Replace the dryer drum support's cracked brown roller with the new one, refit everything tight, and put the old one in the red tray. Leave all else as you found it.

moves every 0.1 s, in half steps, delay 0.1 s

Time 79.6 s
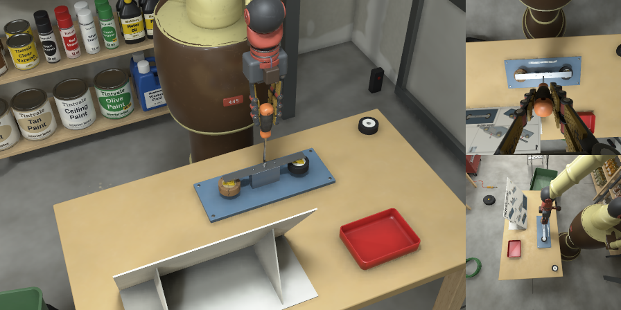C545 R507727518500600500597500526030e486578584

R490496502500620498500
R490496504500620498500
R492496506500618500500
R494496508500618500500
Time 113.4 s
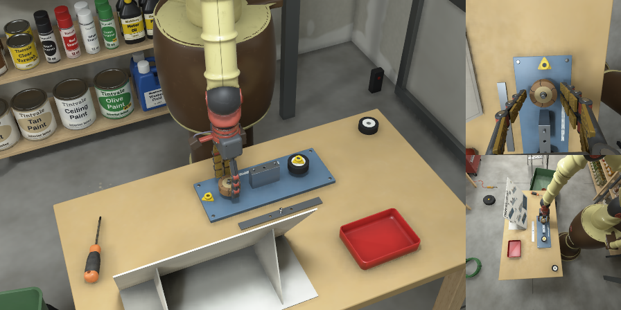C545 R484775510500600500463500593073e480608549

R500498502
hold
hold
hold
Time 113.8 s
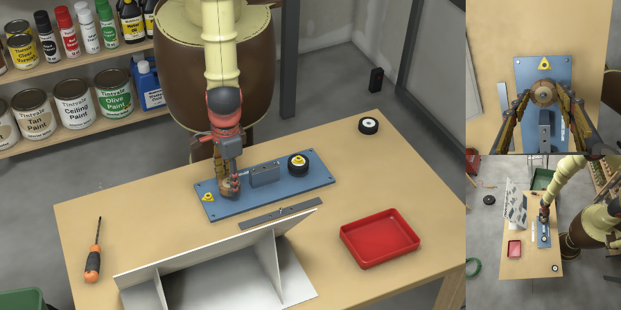C545 R484775510500600500463500593056e480608549

R500498502500500500495
hold
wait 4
R500486502
R500470502
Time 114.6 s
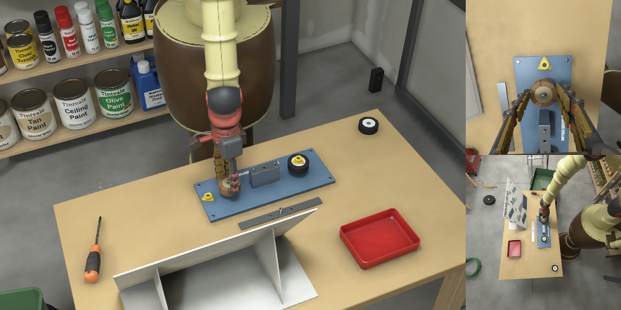C545 R484775510500600500463500593056e480608549

R502444502
R510428502
R534428501
R560442498
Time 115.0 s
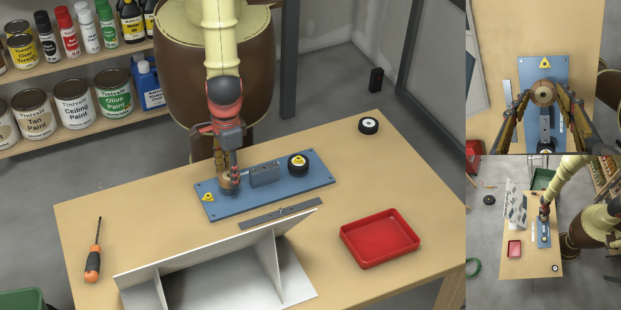C545 R484766510500600500463500593056e480601555

R590462493
R608478491
R618488488
R618494490
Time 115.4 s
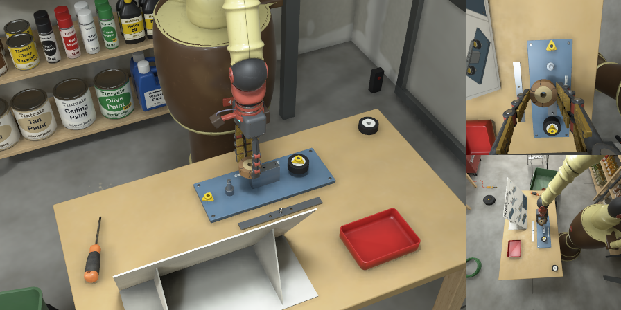C545 R500758509499600500463500593056e489597560

R614496485500500496500
R609498477
R603502459
R596504443
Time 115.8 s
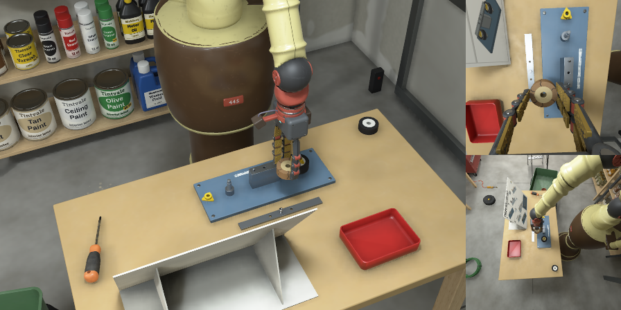C545 R524757506499600500463499593056e501600559

R592504431
R590502429
R592500429
R590500431
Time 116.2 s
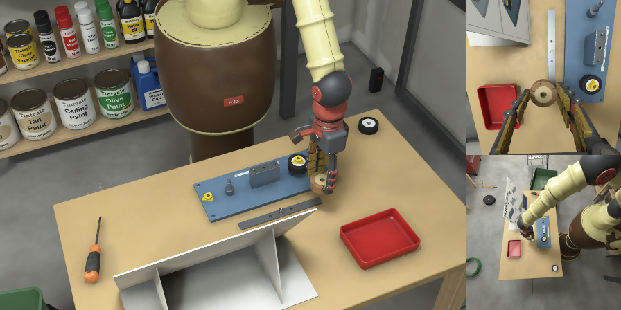C545 R544759493499600501463499593056e512608552

R590502431
R588504431
R586506431
R578508438
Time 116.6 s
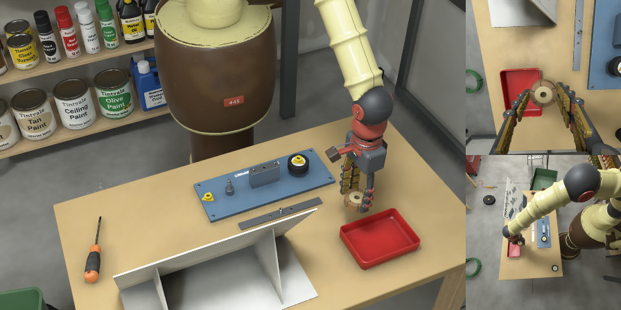C545 R563760479499600501463499593056e522620546

R561506454
R539502471
R516498488
hold
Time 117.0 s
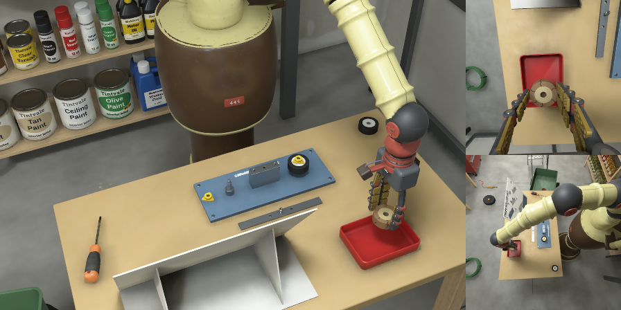C545 R576762469499600501463499593056e529631541

hold
hold
hold
hold
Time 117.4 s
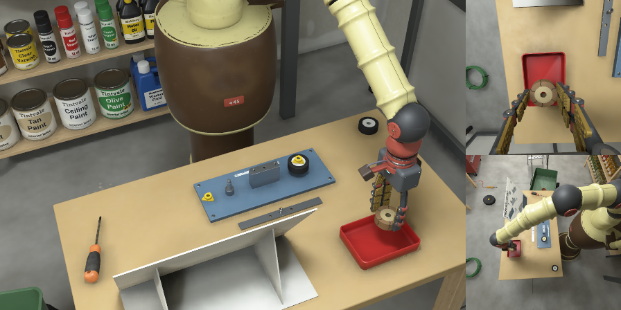C545 R577762468500600500463500593056e529631541

hold
R494494500
hold
hold
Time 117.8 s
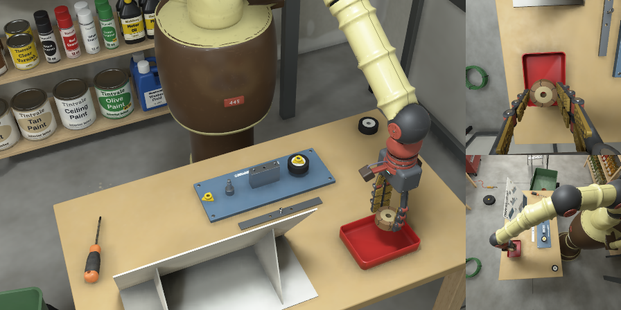C545 R577762468500600500463500593056e529631541

hold
R494514502
R488534504
R484560504
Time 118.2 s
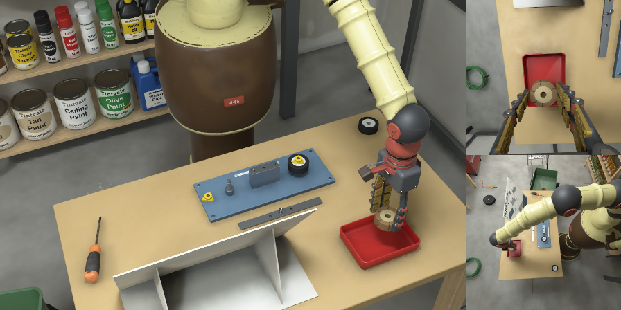C545 R576763468500600500463500593056e529632540

R486570502
R490568502
R494552502
R498528502
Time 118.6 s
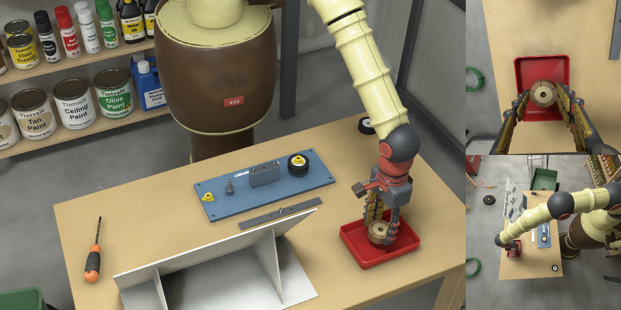C545 R574777468500600501463499593056e529640537

R496512504
R498500502
hold
R498496500
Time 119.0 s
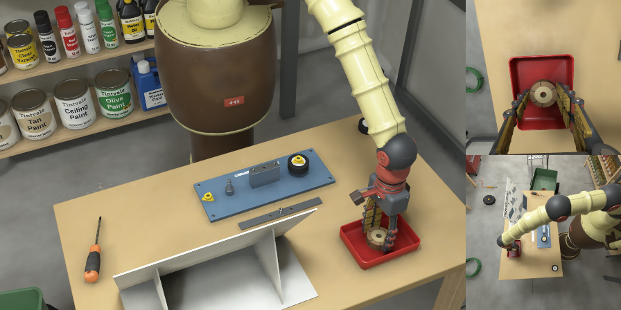C545 R574782469500600500463500593056e530643537

hold
hold
R498494502500500500515
R498494502500500500512
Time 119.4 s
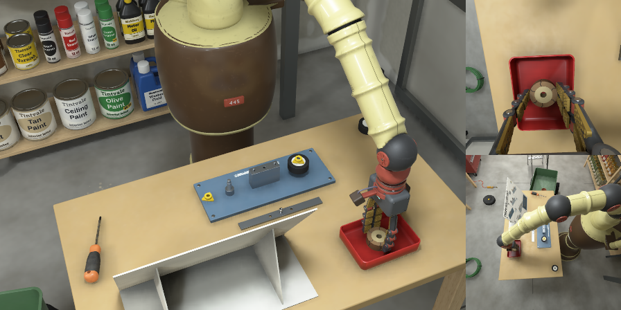C545 R574782468500600500463500593056e530644537

R498496502
hold
hold
hold
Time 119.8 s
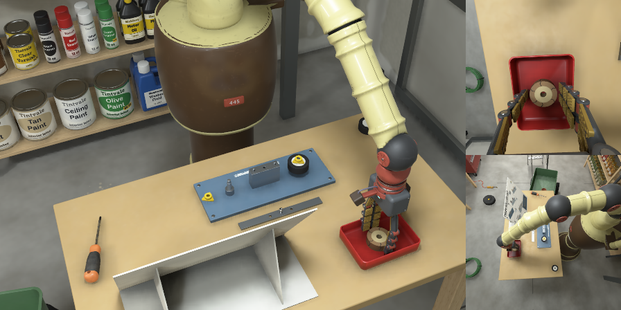C545 R574782468500600500463500593068e530644537

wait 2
R496484502
R496468504500500498508
R498450512
R501442530500500500500
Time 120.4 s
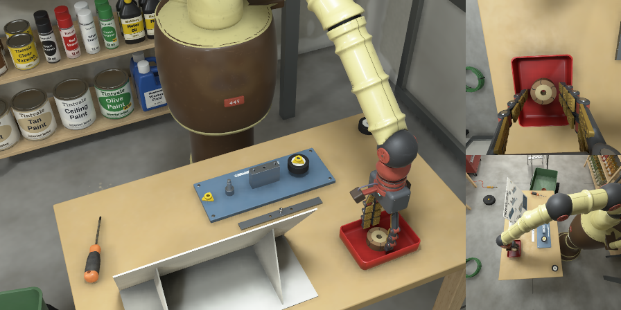C545 R574778468501600500463500593068e529642537

R506444556
R508456582
R509474602
R511482610
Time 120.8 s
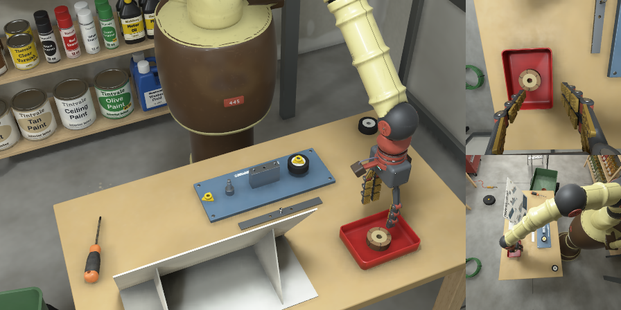C545 R575769481500600500463501593076e529629544

R511490614
R511494614
R511496614
R511496616
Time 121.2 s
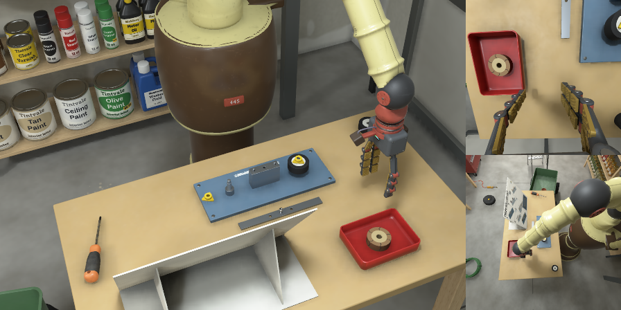C545 R578768504500600499463501593076e531619555

R511496616
R511498616
R511498616
R511498616
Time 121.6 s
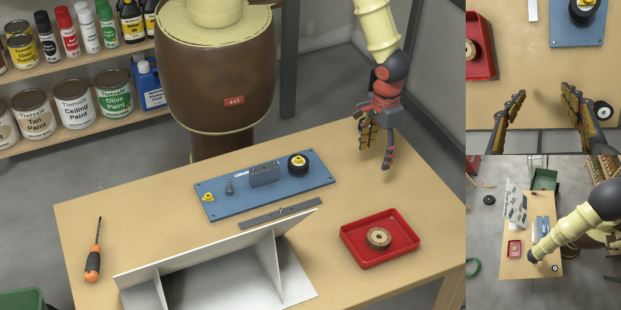C545 R580768527500600499463501593076e534612567

R511496616
R511496614
R511498614
R511500614
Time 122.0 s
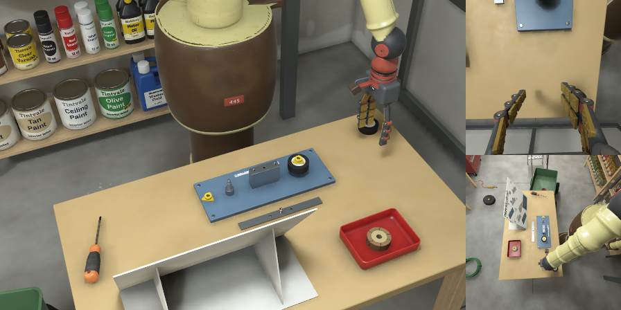C545 R582767550500600499463501593076e537608579

R511502610
R511504600
R506504578
R505500550
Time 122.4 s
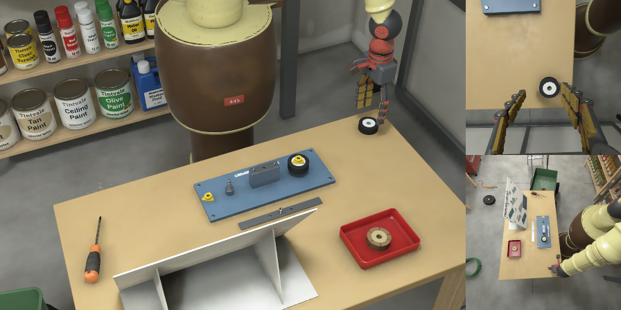C545 R585769571500600499463501593076e540605591

R503498524
hold
hold
hold
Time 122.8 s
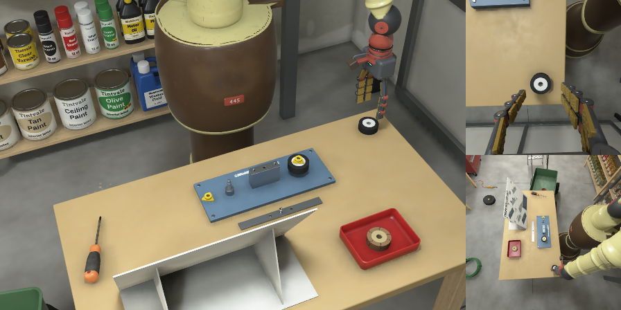C545 R585769575500600500463500593076e542605594

hold
R496508500500500498497
R496522496
R494540490
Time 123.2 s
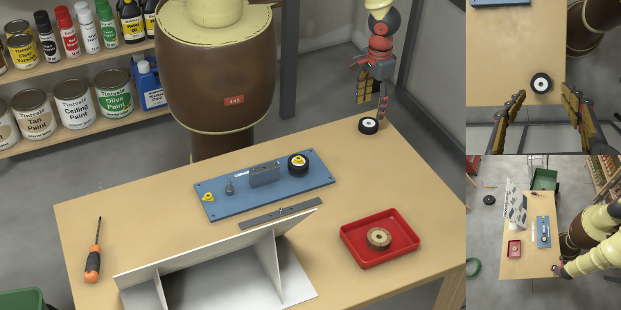C545 R585770575500600500463500593076e542606594

R494550488
R494552494
R496542498
R498524500
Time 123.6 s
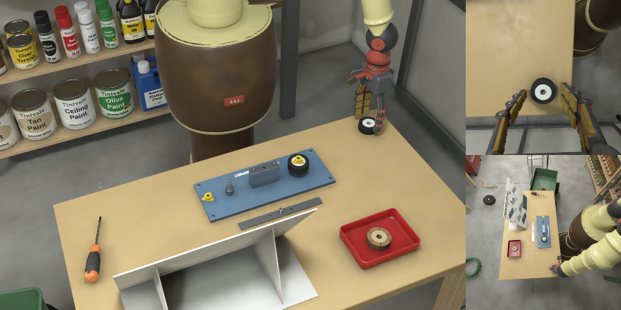C545 R585781573500600500463500593073e546613591

R496510502
R496500502
hold
R498498500
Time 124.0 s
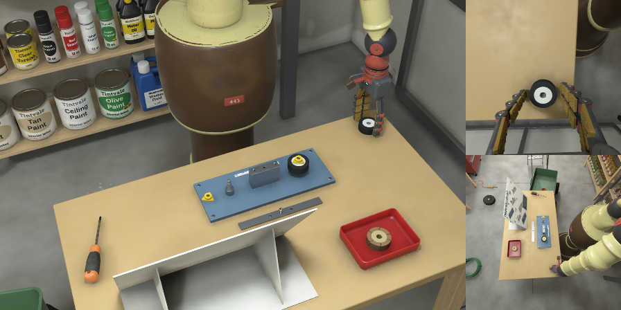C545 R584783573500600500463500593073e548616590

R498498500500500500479
hold
R498496502
hold
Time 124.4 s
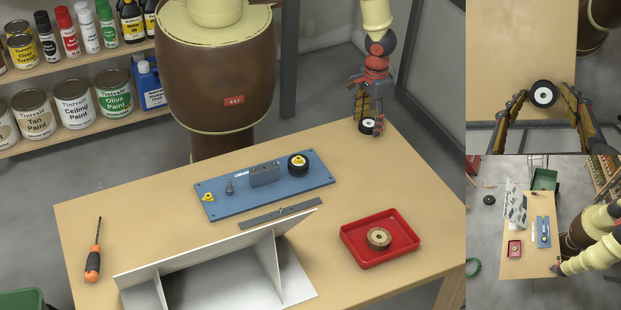C545 R584784573500600500463500593073e548616590

hold
hold
hold
hold
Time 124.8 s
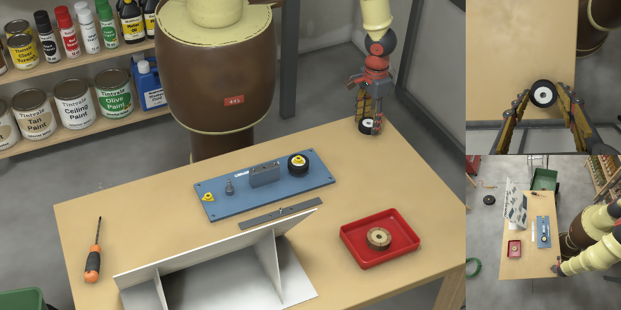C545 R585783573500600500463500593057e548616590

hold
R498496502500500500494
hold
hold
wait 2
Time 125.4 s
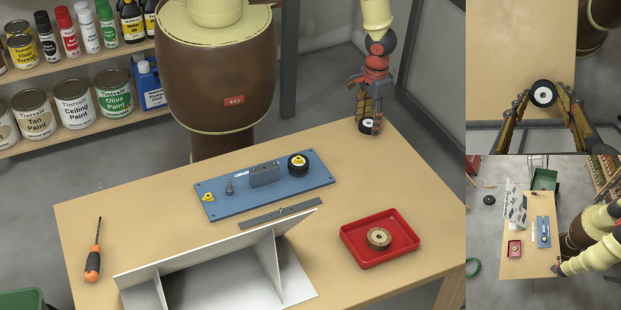C545 R585783573500600500463500593056e548616590

R496498500
hold
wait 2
R498484502
R496468500
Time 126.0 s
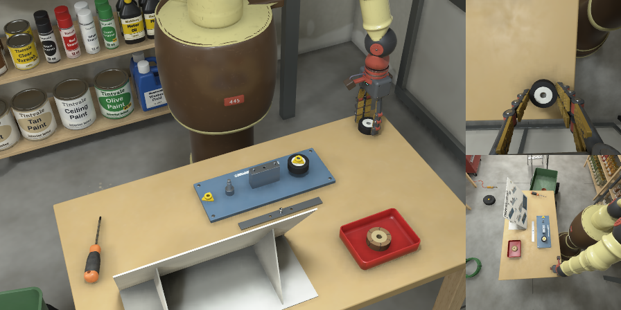C545 R584783573500600500463500593056e548616590

R488446494
R472432487
R449428472
R429436458
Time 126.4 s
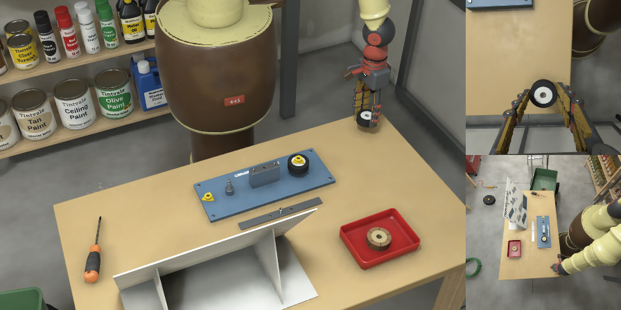C545 R581773571501600500463500593056e542609591

R412450449
R404462445
R400472441
R396480439
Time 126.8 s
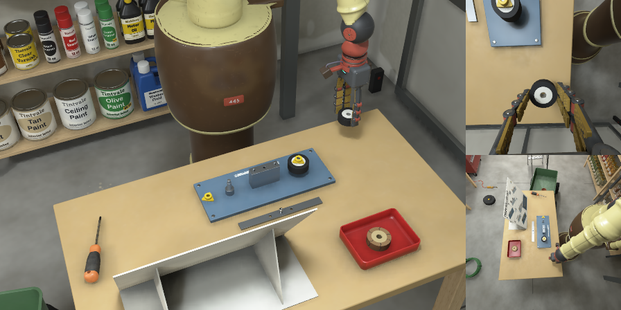C545 R564764560501600501463500593056e529599586

R394486439
R394488439
R394490439
R396488439
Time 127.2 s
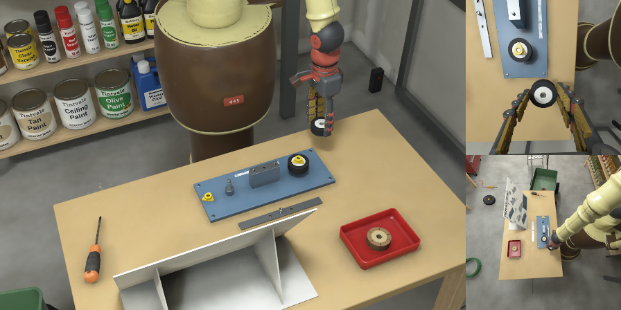C545 R544761548502600501463500593056e516595579

R394488439
R394488439
R394488437498500504500
R394490437
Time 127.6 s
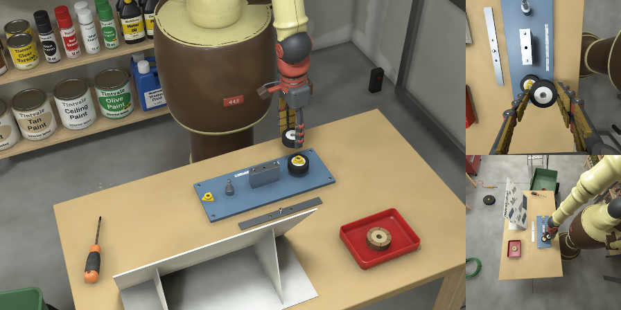C545 R523759535502600501463500593056e503594572

R394492437
R394496439
R394502439
R396510441
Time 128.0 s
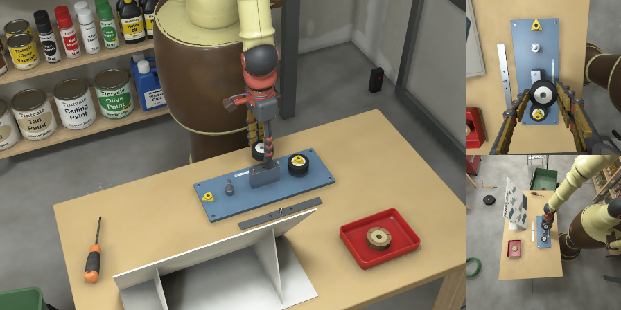C545 R503758522501600501463500593056e491594566

R404518445
R419524452
R445524468
R470518485
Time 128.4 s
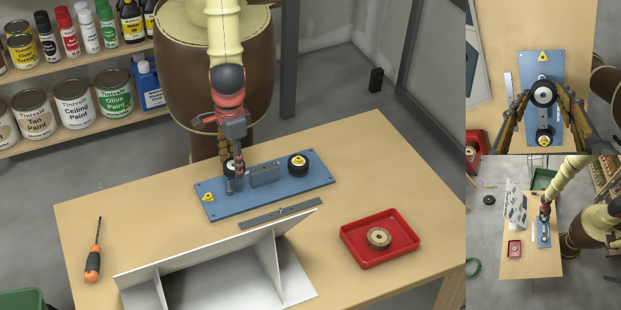C545 R486763512501600501463499593056e481598558

R490508496
R498502500
hold
hold
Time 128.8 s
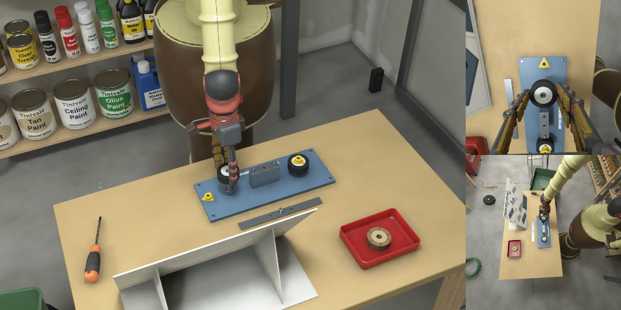C545 R483765510500600500463500593056e479600556

hold
R498496502
hold
hold
R500496502
hold
R500496502
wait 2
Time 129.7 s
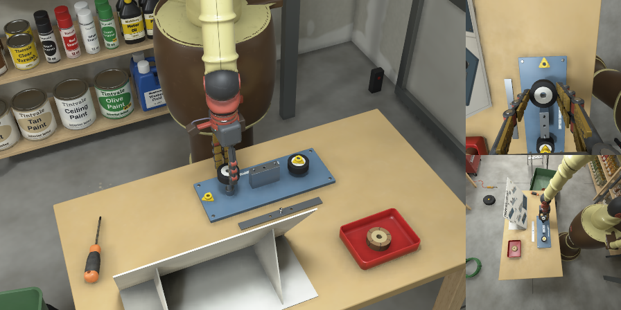C545 R483765510500600500463500593056e479601556

R500504502
R500510502
R500518504
R500522502
R500524502
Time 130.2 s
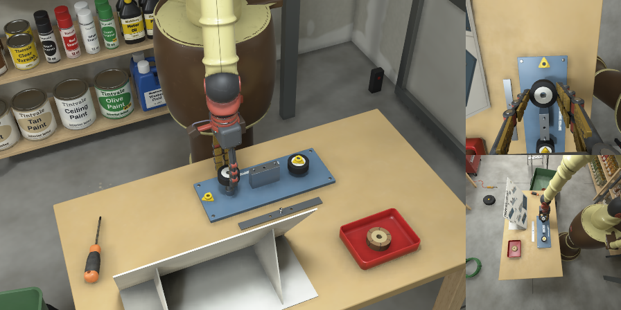C545 R484767510500600501463500593056e480602554

R500522500
R498522504
R498524504
R500520502
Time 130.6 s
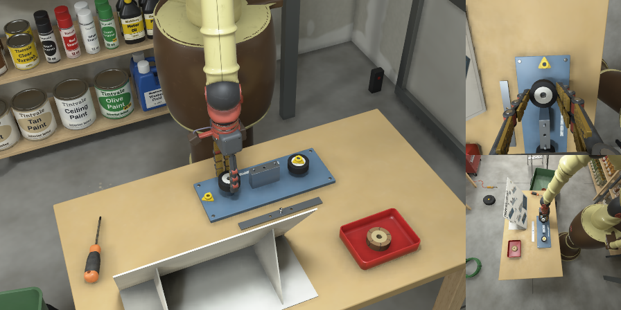C545 R484772510500600501463500593056e480606551

R500514502
hold
hold
hold
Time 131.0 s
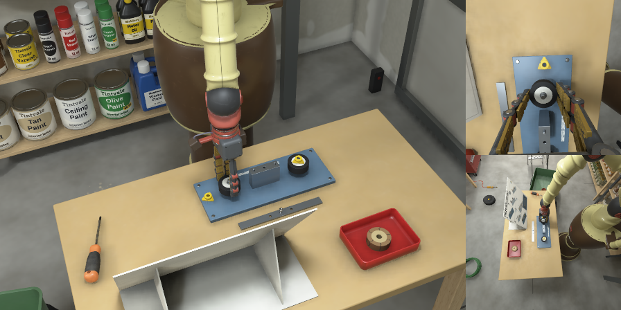C545 R484776510500600500463500593056e480609549

hold
R500498502
hold
R500500502
hold
hold
R500496502
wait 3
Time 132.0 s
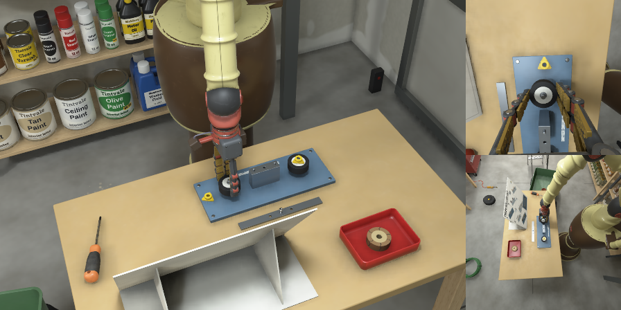C545 R484776510500600500463500593056e480609549

hold
hold
hold
hold
R500496502500500500516
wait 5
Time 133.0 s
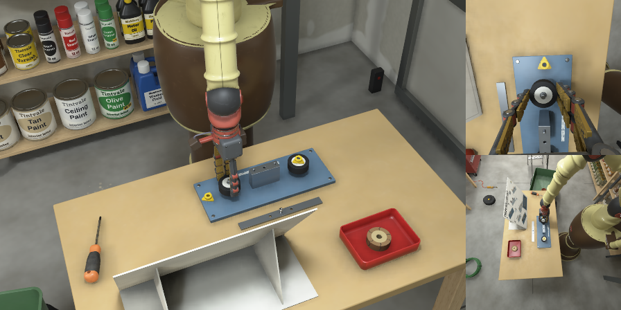C545 R484776510500600501463500593059e480609549

hold
R498498502
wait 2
R500496502
R500490502
